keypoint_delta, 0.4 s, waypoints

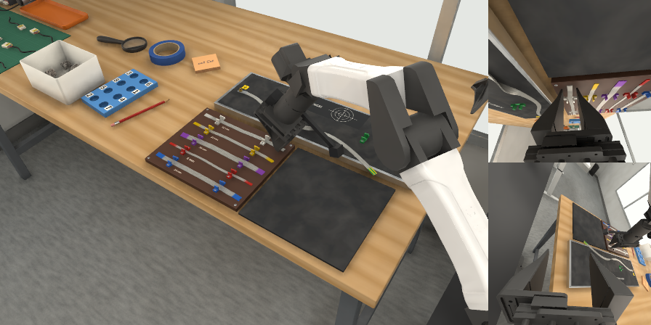R 442 559 630, -74 52 -42, -66 -50 56, 75. L 43 672 720, -42 85 32, -60 1 -80, 24. Camera 1498, -5 71 70, 100 7 0

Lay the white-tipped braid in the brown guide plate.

R500500500 L514466488493499491503500505
